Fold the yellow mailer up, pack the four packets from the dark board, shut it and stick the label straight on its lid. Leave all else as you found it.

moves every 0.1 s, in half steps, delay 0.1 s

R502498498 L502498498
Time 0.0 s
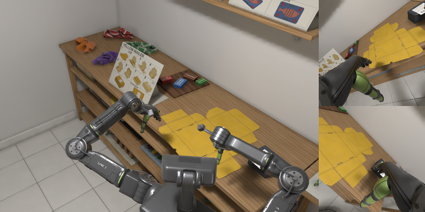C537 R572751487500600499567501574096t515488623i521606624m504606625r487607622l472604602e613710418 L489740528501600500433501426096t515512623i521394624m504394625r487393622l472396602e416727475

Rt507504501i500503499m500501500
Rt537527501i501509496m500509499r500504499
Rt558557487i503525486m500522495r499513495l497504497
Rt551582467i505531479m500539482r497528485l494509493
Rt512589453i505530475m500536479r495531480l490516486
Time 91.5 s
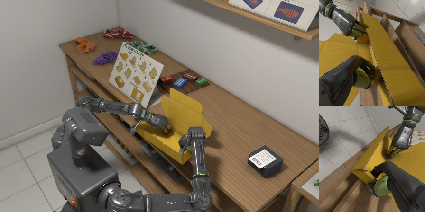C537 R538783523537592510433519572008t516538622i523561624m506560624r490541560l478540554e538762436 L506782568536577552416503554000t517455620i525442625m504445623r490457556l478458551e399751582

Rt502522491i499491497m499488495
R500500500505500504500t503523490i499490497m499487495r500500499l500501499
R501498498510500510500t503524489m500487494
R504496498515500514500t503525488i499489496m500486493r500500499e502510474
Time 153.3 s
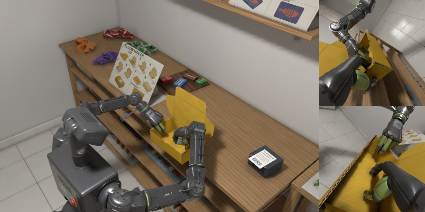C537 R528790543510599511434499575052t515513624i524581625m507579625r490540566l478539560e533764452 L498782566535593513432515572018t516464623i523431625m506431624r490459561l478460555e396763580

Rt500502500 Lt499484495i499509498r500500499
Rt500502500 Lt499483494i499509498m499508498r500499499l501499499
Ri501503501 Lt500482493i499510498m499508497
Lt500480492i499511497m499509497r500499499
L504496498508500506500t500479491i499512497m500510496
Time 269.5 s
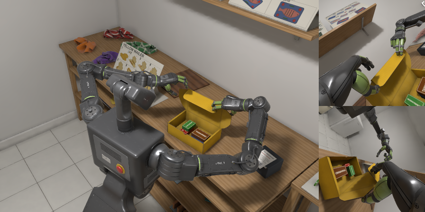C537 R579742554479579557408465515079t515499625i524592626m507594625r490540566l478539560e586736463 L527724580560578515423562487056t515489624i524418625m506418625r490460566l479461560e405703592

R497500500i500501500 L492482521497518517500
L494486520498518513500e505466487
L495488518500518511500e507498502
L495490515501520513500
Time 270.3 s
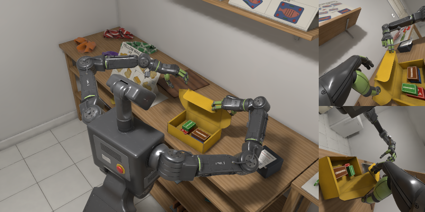C537 R579742554479579557408465515081t515499625i524595625m507594625r490540566l478539560e586736463 L525721588548588499414548517065t515493624i524413625m506413625r490460566l479461560e407698591

L502514517520558481500t500506500i500494500m500494500
L502514517520558481500
L505514517520558481500e568566513
L504514518520556481500e582560508
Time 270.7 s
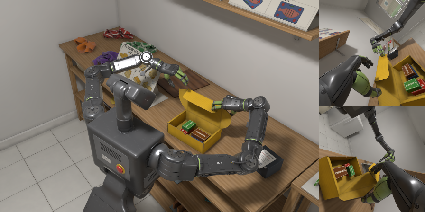C537 R579742555479579557408465515081t515499625i524595625m507594625r490540566l478539560e586736463 L526724593558580487440553560078t514500624i524406625m506406625r490460566l479461560e419718596

L504516518520556481500e586542501
Ri501499500 L504514518520556481500e602522497
L505514517520556484500
L507514516522552485500
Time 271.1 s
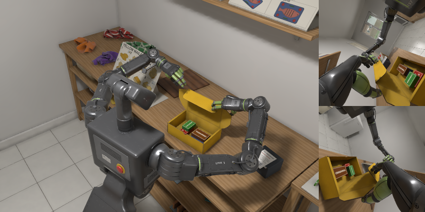C537 R579741555479579557408465515081t515499625i524595625m507594625r490540566l478539560e586736463 L527726596562574475474549583079t514500624i524406625m506406625r490460566l479461560e433724596

L508514512520546486500
Ri500498500 L517528498514524495500
L529544484511496506500
L527550482510468516500
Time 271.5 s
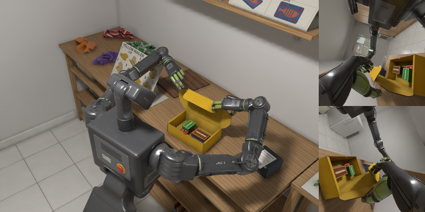C537 R579742555479579557408465515081t515499625i524596625m507594625r490540566l478539560e586736463 L531733598559573466505539592079t514500624i524406625m506406625r490460566l479461560e451723592

L517542486507452519500e429524518
Ri499497501 L506524492504466513500
L499506496501486504500t501500500
Ri499500500 L501502499
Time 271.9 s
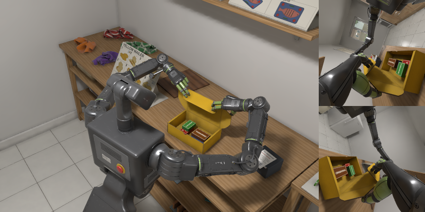C537 R578742555479580557408465515080t515499625i524594625m507594625r490540566l478539560e586737463 L534740596558579482480536591080t514500624i524405625m506405625r490460566l479461560e441726595

Ri500501500
Lt502501500
hold
R499496496 Li500501501
R500496494 Lt502500500m501501500
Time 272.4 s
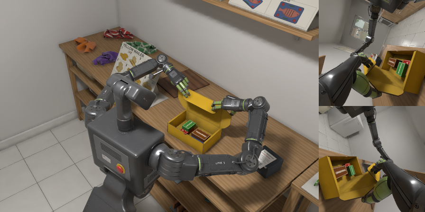C537 R579742555479580557408465516080t515499625i523594625m507594625r490540566l478539560e586737463 L534740596558579482479536591081t514501624i524405625m506405625r490460566l479461560e440726595

Li500502501
hold
hold
R493498496497508503500 L497502494498490504500t502500501
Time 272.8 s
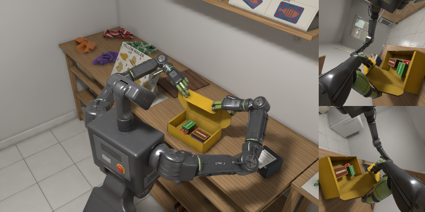C537 R579742554479580557408465516080t515499625i523594626m507594625r490540566l478539560e586737463 L534740596558579482479536591081t515501624i524405626m507406625r490460566l479461560e440727595

R486500491491518508500 L496504487494480508500
R478502488485536517500 L492504477487464515500i499502500
R466502488481548524500 L492506466478450521500i499500500
R461500493481546526500 L498506458473450521500t501492501i499501500m499505501r500500499l500500499e439498503
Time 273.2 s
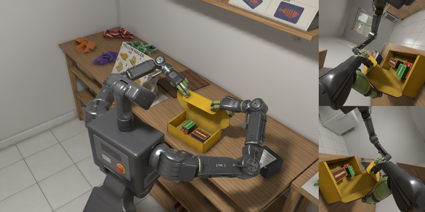C537 R576742553482582554413461531080t514499625i523594626m507594625r490540566l478539560e587738457 L533740594556582485465540585082t514502625i524406626m508405625r490460566l479461560e434728596

R458500502485540528500t501501500 L508506456471458513500t501491501i500501500m498506501r500500497l500500498e460494502
R462498512494530528500 L519504462473468506500t501490501i500502500m498507501l500500497e477502499
R467498518499520525500t504504500 L523502469477476502500t502489501i500502500r500500497
R481498512501510516500t504505500 L517502481487486501500r500500497l500500498
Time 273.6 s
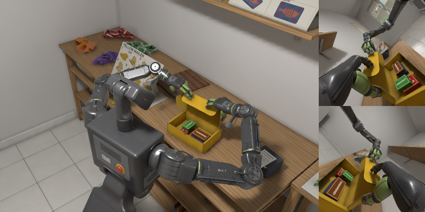C537 R567742554481584551438449559083t512496624i523594626m507594625r490540566l478539560e587740448 L534741585553583483438552559077t513500625i523408626m507408625r490460564l479460557e424728596

Rt505505501 Lt502493500l500499498
Li500501500m499502500r500499498l500499498
Rt505504501 Lr500499498l500499498
Lt502497500
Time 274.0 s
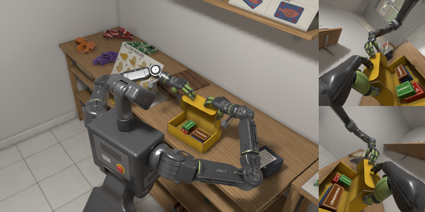C537 R566742555478583552442447561081t514498624i523594626m507594625r490540566l478539560e587741448 L536740583554582481436555554072t513496625i523409626m506409625r490460561l478459555e424729596

Lt502498500r500499499
Rt504504501 Lt502499500i500499500m500502501r500499501l501501501
Lt502500500r500500502
Lm500501501l501501502
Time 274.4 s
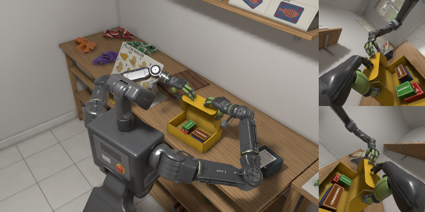C537 R566742555478583552442446561080t515499624i523594626m507594625r490540566l478539560e587741448 L536740583554582482436555554073t513497624i523409626m507409625r490459560l479460554e424729596

Lr500501502l500500502
Lt502499500r500500502l500500502
hold
R501498501505506509500t502503500 L503502500493494498500r500500502
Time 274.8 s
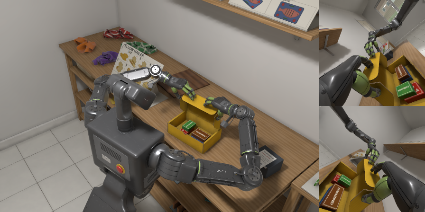C537 R566742555478583552442446561080t516500625i523594626m507594625r490540566l478539560e587741448 L536740583554582482436555554076t513499624i523408626m507408625r490459563l479460557e424729596

R507492504512518527500 L508496506476484490500i500499500l500500501
R513490505517528539500e491528462 L510494513462474481500
R516492502519534543500e488528453 L504496518457466481500t502498501
R518496502512538541500e491514456 L500500520461462488500t500499501m500501500
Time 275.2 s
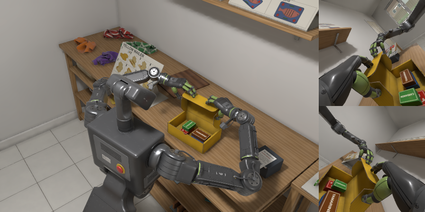C537 R567741556472574561459434562080t516500624i523594626m507594625r490540566l478539560e585745443 L537739585563574475436567538077t514499624i523407626m507408625r490459564l479460558e421734595

R515498507498538532500t501502500 L504502516469462502500i500501500
R505504514481526518500 L513506507481472521500t500499500
R491510522460508499500 L521510493499492540500
R481516518458494485500t501501501 L520518481512506541500
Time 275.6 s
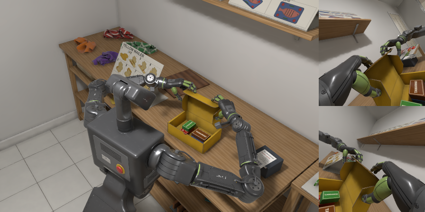C537 R570741558472569567492429570079t516501624i523594626m507594625r490540566l478539560e586741436 L539739588568569475430571505078t513500625i524406625m507408625r490459564l479460558e416732595

R475520497485490481500 L499524470518512519500
R462528478510486482500t500502501 L481534457520516495500
R457536472517482481500i501494501 L477542450519518485500
R460542478517480481500r500501503 L480548453519520485500
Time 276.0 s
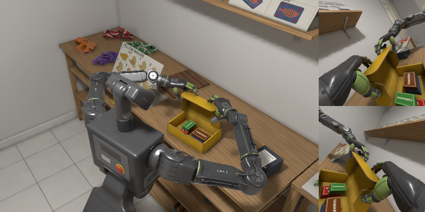C537 R566743557477579558480438576083t515499625i523599625m506595625r490540564l478539560e587736438 L538741584559578480423562516082t513502624i522400624m507409625r490460562l479460558e417724596

R467544479516482482500i501495501m500498500r500501503 L484552460519520488500
R474548478515484483500t501507501i501495501m500496500r500501502l501500498 L485554467519518488500
R479546481516484482500t501508501r500501499 L484552471517518486500
R481542480516484482500t501509501m500497500r500501498l501500497 L482546476517518486500
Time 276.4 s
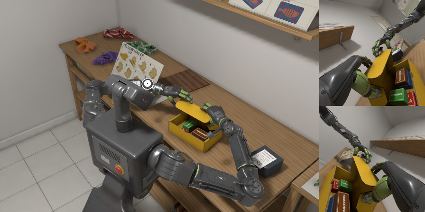C537 R559749551481573566463432564080t514499625i524594625m506593625r490541563l478539559e584743431 L532747577568572485435568534081t513501624i523402625m506409625r491459561l478460558e411736593

R482538478517482481500t500507500i499497500m500498500r500500497 L479542478520518486500
R482536478516482479500t499504500m500499500r500500497l501500497 L479540478522518488500
R483536480515484478500t499501500i500498500e482530487 L479542478522518488500
R491526481510490485500t499500500m500501500r500500499l500501499 L482532487516512490500
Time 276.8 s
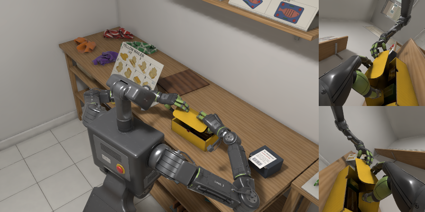C537 R555758547482567572447432550074t516503625i523592625m506590625r490541561l479539556e580753427 L528756573573567487447568550080t513501624i523405625m505408625r491459563l479460558e407747589

R506500486506502500500i500501500r500500501 L486504500500500497500
R516478490500512511500t500498499i500503500m500504500r500499504l500499503 L488480514489488500500
R520470492495518515500 L491470520486482502500
R519462493493518513500 L490462521487482507500
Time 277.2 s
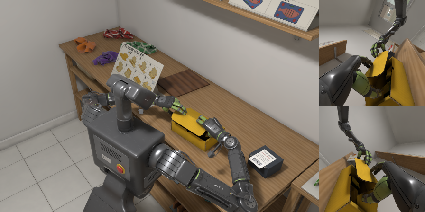C537 R556759544484564575446431548077t515500625i524592626m506592625r490541561l479540556e578753424 L526758573576564488450569552079t513500624i524406626m506407625r490459564l479460558e404750587

R519450491488518511500r500500502l500500502 L488448522487482510500e480434516
R520436486487520510500r500500502 L484436521488482511500t501502500i500499500m500498500r500500502l500500501e480420516
R519432479487518510500 L480430519491482514500e477420511
R513442479490512507500r500500502l500501501 L480440514494486511500e482440504
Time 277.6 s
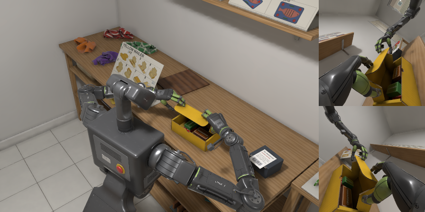C537 R562747541490569571461431561080t515499624i524594626m506594625r490540565l479538559e582737418 L523746579572569493437569536077t515499624i523407626m507407625r490459565l478460558e399733590

R507468487496506504500 L487466507e490466501
R502492496499502501500 Ll501501501
R500500500
hold
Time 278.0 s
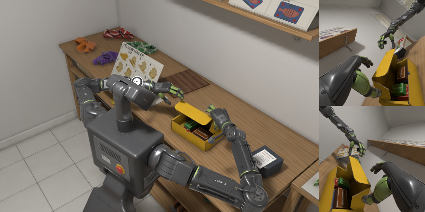C537 R563742539491572569465433565080t515499624i524594626m506594625r490540566l478539560e583734417 L521741580570572495433567532079t515501624i524406626m507406625r490459566l479460559e397729590

hold
hold
L499496496
L500496494
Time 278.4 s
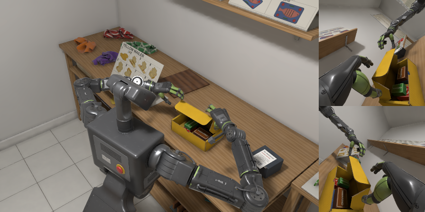C537 R563742539491572569465433565080t515499624i524594626m506594625r490540566l478539560e583734417 L521741580570572494433567532080t515501624i524406626m507406625r490459566l479461560e397729590

hold
hold
R503496500t500503501i500499500m500499500 L499498499499498501500t500501500i500498500m500499500
R532488502496496498500t500506501m500498500 L500488497491492511500t500506500i500494500m500494500
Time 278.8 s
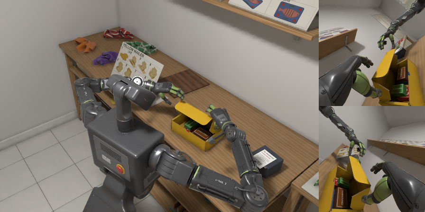C537 R563742539491572569465433565080t515499624i524594626m506594625r490540566l478539560e583734417 L521740580570572494433567532080t515501624i524406626m507406625r490459566l479461560e397728590

R565480504492490497500t500514501i500495501m500494500r500500498l500500498e509504527 L503478497484484524500
R576478510490488498500t500504500i500498500m500498500r499500500l500500499e513508543 L504470499480478528500
R570490530490488498500t500512500i500493501m500493500r500501498l501500498e517516567 L504468499477474531500
R557504554489486497500t500494499i500499499m500501500r500500501l501500501e518520591 L504466499475470535500
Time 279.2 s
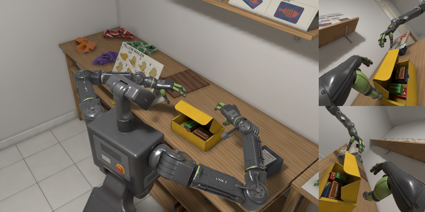C537 R577739541487576564460437567067t515509625i524591626m506590625r490540565l478539559e584735422 L521737579557582493420558515091t515507624i524400626m507400625r490459566l479461560e399716591

R539520579487484495500m500501500e516516618 L511468497475468538500
R526536602486484494500l500500501e508508636 L521474493471466539500
R519546612483484494500 L539488485469466540500
R514548611485484495500i500501500 L557504479471468539500
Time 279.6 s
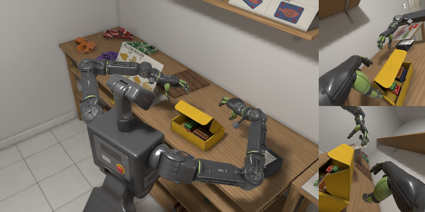C537 R585745560482582554450445567071t515504624i524589625m506590625r490540566l479539559e587739447 L524732578534593486407532484092t515507624i524400626m507400625r490459566l479461560e408700592

R498560596487486495500 L567514475472468540500
R478576576489488494500 L570518472471466542500t500498500m500501500
R463590560492490494500 L570520469472466540500t500495501i500501500m500502500
R452598551493490496500 L571522471471466539500t500486502i500506501m500507500r500500498l500500498
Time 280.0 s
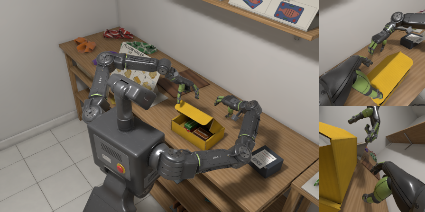C537 R583760579479587544441453565072t515503624i524590625m506590625r490540566l479539559e582739475 L538736573510595470409496458090t515506624i524400626m507400625r490459566l479461560e432690590

R455590529494494497500e472528538 L550524474482478525500t500496500i500504500m500505500r499500500l500499500
R467568501 L516530482501498504500t500499499i500503499m500504500l500499500
R476542484 L492528488512508492500t500502499i500502499m500503500r500500501l500500501
R479524481 L488520490512506489500t500498499i500503499m500504500e487498504
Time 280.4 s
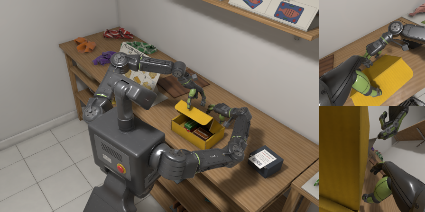C537 R575778583478589540438456564072t515503624i524590625m506590625r490540566l479539559e576745482 L547742568500593463416480449079t515499625i523405625m507406625r490459566l479460559e450689586

R486510486 L490516493510504490500t500496500i500506500m500505500
L492516494509504492500t500496500i500506500m500505500
R499500499 L492522494512504489500t500495500i500506500m500505500
L489528491516502479500t500492500r500500499l500500499
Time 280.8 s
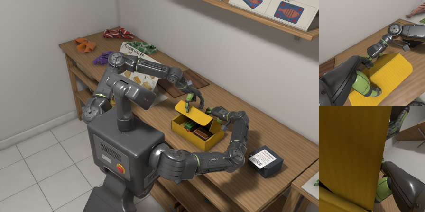C537 R573781581478589540438456564072t515503624i524590625m506590625r490540566l479539559e577748478 L545747567507596472413492451068t516496624i523412625m507412625r490459566l479461560e446689587

L486528488520502472500t500480499i500509500m500508499r500500497l500500497
L486522488523506469500t500485499i500506500m500505499
L489522491522508468500t500492500m500504500r500500497
L492524494521508469500t501496500i500505500m500504500l500499499
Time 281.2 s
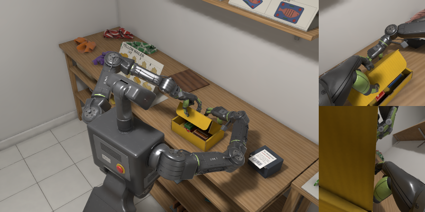C537 R573781581478589540438456564072t515503624i524590625m506590625r490540566l479539559e577748478 L543752565525596485412515454050t515484624i523419625m507419624r490460564l479461557e442689589

L492530494521508467500t500497500r500499498
Rt500500501 L489540491521508464500t500495500l500499499
L486546488516506468500t500497500i500501500
L486546488510502476500t500499500i500499500m500499500r500500502l501500501e481586512
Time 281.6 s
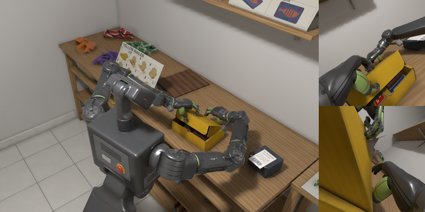C537 R573781581478589540438456564073t515503624i524590625m506590625r490540566l479539559e577748479 L542759564547588496417542464046t515484624i523423625m507422625r490459562l478460556e435705594

Rt500501500 L489536491504498490500t500506500i500494500m500494500r500502503l501501503
Ri500499500m500499500 L493522493496492504500t499502500i500498500m500497501r500502504
Rt500505500i500497500m500497500r500500499l500500499 L496512493491490514500t499508500i500491500m500492501r499500502l500501502
Rt501509500i500495500m500495499r500500497l500500497 L496508493490492515500t499503500i500498500m500499500r499500502l500500501
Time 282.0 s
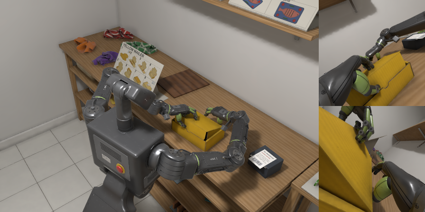C537 R573781581478589540437456564071t515504625i524590625m506590625r490540566l479539559e577748479 L540765562550586497419546462055t516488624i524419625m507418625r490460565l479461559e434716596

Rt500507500i500497500m500496500 L493512493491494511500t500508500i500492500m500494500
Rt500503500i500499500m500499500r500500497 L492514491496494504500t500501500i500498500m499499500r500500501
Rt500498500i500502501m500502501r500500497l501501498 L492514491t500505500i500495500m499494500
Rt500497500i500502500 L492516491500498500500t500501500i500499500m499498500
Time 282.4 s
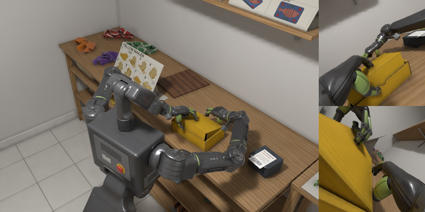C537 R573781581478589540438456564062t515510625i524587625m506587625r490540562l479540556e577748478 L538767561546589496419540456068t515494624i524412625m506409625r490460566l479461559e436715596

Rt500497500i500502500m500502500r500501499l500501499 L490516493499496499500t500503500i500497500m500497500
Rt500497500 L492514494499496499500t500500499i500501500m500498500
Rm500501500r500501501l500499501 L492520491502498496500t500496500i500503500m500503500r500500499
Rt501495500i500502500m500502500r500500502l500499502 L490528490506500492500t500491500i500506500m500507500r500500498l500500498
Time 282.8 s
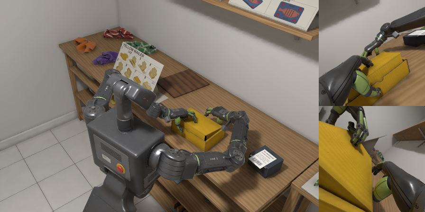C537 R573781581478589540438456564066t515507625i524589625m506588625r490541561l479540555e577748478 L537769560548588497421541455073t515496624i524409625m506405625r490460566l479461559e436718596

Rt501495499 L489532491509502489500r500500497e490544501
Rr500500502l500500502 L490528493509504486500t500504500i500499500r500500501l500500501e489538500
R501488501t500497499r500500502l500500502 L492520494507504490500t500509500i500494500m500504501e490530498
R508474509t500498500 Li500494500r500500502
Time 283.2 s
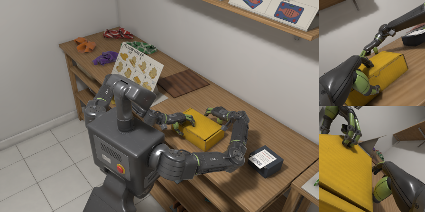C537 R573781582478589540438456565073t515502624i524590625m506590625r491541564l478539558e577749478 L536775558556583501424551459066t515491624i524412625m507407625r490460565l478461559e434726596

R513448505499502499500t500500501r499500502 L494494497499498499500i500497500
R517418492497504500500t500502501l501500501 L494474494499494499500m500505500
R524414458494514500500r500500501 L489450497499494499500
R530434421492524500500e546468406 L482430501m500499500e479448504
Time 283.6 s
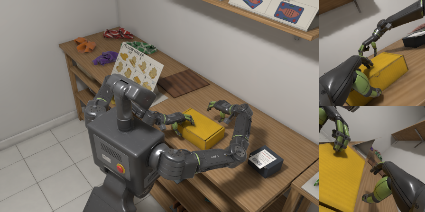C537 R578766579481590539441458569073t515503625i524590625m506590625r490541566l479539559e581742476 L534770558557582502426552457073t515498624i524408625m507411625r490460566l478461560e433726596

R535450398487530501500 L483440502m500498500
R536454393487532501500 L492470500
R536456396487532501500 Lm500499500
R535456398486532502500
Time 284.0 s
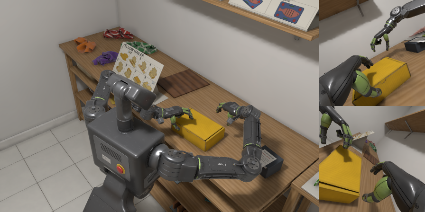C537 R585757559488593535456464582072t515503625i524590625m506590625r490541566l479539559e587736456 L532762558557582502426552457074t515498624i524408625m507409625r490460566l478461560e430720596

R524466424490524501500
R511484465494510500500
hold
hold
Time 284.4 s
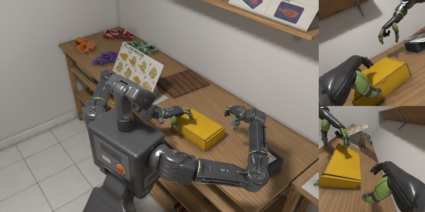C537 R590752546492595530469469590072t515503625i524590625m506590625r490541566l479539559e589731440 L532762558557582502426552457074t515498624i524408625m507409626r490460566l478461560e430720596

hold
hold
R496496498
R496496498
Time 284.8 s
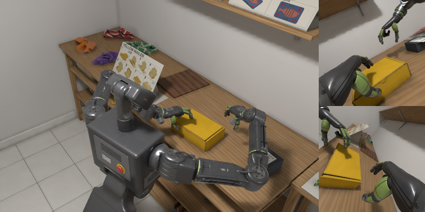C537 R590752547492595530468469590072t515503625i524590625m506590625r490541566l479539559e589731440 L532762558557582502426552457074t515498624i524408625m507409626r490460566l478461560e430720596

hold
hold
L485480536503508509500
L467460570505518517500
L446454591507524519500e387414483
